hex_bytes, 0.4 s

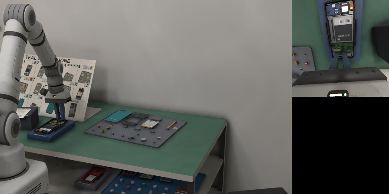R -391 688 1803, 8 100 -3, -93 9 36, 14. Base. Camera 1539, 0 31 95, 100 1 0

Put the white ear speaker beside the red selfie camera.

7FE8078418047E4803E3F800800800
